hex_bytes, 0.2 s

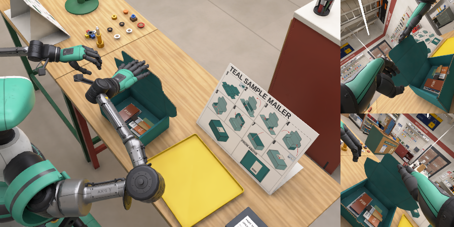R -152 978 879, 17 95 28, 48 -33 82, 32, tips 55 104 74, 27 146 94, 4 156 99, -18 146 95, -39 120 89. L -299 1010 1006, 57 82 6, -81 57 -8, 37, tips 15 -21 124, 21 -73 125, 4 -73 125, -12 -73 121, -27 -75 109. Base. Camera 2048, 0 79 61, 100 0 0

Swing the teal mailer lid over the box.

81B77981E800800800B678008008008008008007FD80180C8008008008008008008008008008008008009C5800800800800800800800800800800800800800800800800800800
